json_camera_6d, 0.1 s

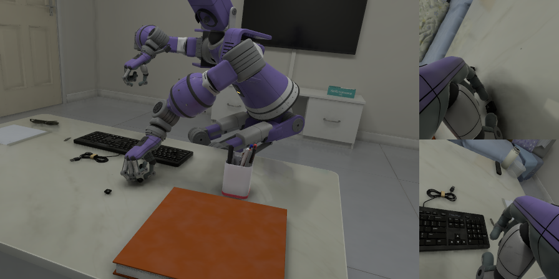R -299 -213 1271, -8 95 32, -79 13 -59, 12, tips 17 28 106, 17 67 108, 6 43 74, -10 40 66. L -207 126 944, 9 99 11, 76 -14 63, 12, tips 17 -27 107, 17 -66 108, 6 -44 71, -10 -40 63. Camera 890, 8 -94 -32
{"right": {"position": [-0.299, -0.213, 1.271], "rotation": [0.603, 0.300, -0.739, -0.794, 0.129, -0.595], "gripper": 0.012, "thumb": [0.017, 0.028, 0.106], "index": [0.017, 0.067, 0.108], "middle": [0.006, 0.043, 0.074], "ring": [-0.010, 0.040, 0.066]}, "left": {"position": [-0.207, 0.126, 0.944], "rotation": [-0.644, -0.028, 0.765, 0.760, -0.144, 0.634], "gripper": 0.012, "thumb": [0.017, -0.027, 0.107], "index": [0.017, -0.066, 0.108], "middle": [0.006, -0.044, 0.071], "ring": [-0.010, -0.040, 0.063]}}

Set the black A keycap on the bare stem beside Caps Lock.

{"right": {"position": [-0.299, -0.213, 1.271], "rotation": [0.603, 0.301, -0.739, -0.794, 0.129, -0.594], "gripper": 0.012, "thumb": [0.017, 0.028, 0.106], "index": [0.018, 0.066, 0.108], "middle": [0.006, 0.043, 0.074], "ring": [-0.010, 0.040, 0.065]}, "left": {"position": [-0.208, 0.126, 0.945], "rotation": [-0.651, -0.192, 0.735, 0.759, -0.142, 0.635], "gripper": 0.012, "thumb": [0.017, -0.028, 0.107], "index": [0.017, -0.066, 0.108], "middle": [0.006, -0.044, 0.074], "ring": [-0.010, -0.040, 0.065]}}
